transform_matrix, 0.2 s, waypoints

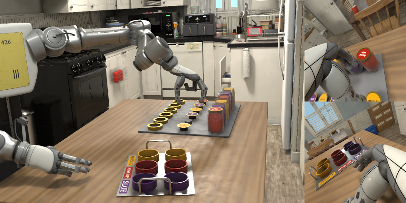R 624 99 44, -12 88 -47, 99 13 0, 75, tips 11 6 134, 26 96 135, 6 97 135, -11 44 71. L 553 591 129, 2 2 -100, -45 -89 -3, 69, tips 12 -9 134, 25 -94 135, 7 -94 136, -11 -44 71. Base. Camera 1614 -246 484, -82 51 -25, 54 84 -6
right matrix: -0.065 0.991 -0.117 0.624 0.463 0.133 0.876 0.099 0.884 0.002 -0.467 0.044; gripper: 0.075; thumb: 0.011 0.006 0.134; index: 0.026 0.096 0.135; middle: 0.006 0.097 0.135; ring: -0.011 0.044 0.071
left matrix: 0.895 -0.446 0.022 0.553 -0.447 -0.895 0.018 0.591 0.012 -0.026 -1.000 0.129; gripper: 0.069; thumb: 0.012 -0.009 0.134; index: 0.025 -0.094 0.135; middle: 0.007 -0.094 0.136; ring: -0.011 -0.044 0.071
base: 0.000 0.000 0.000

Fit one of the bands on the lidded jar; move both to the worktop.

right matrix: -0.064 0.991 -0.117 0.624 0.463 0.133 0.876 0.099 0.884 0.002 -0.468 0.044; middle: 0.006 0.096 0.135; ring: -0.011 0.044 0.072
left matrix: 0.934 -0.358 0.006 0.507 -0.358 -0.934 0.003 0.554 0.005 -0.005 -1.000 0.120; thumb: 0.011 -0.008 0.134; middle: 0.007 -0.094 0.135
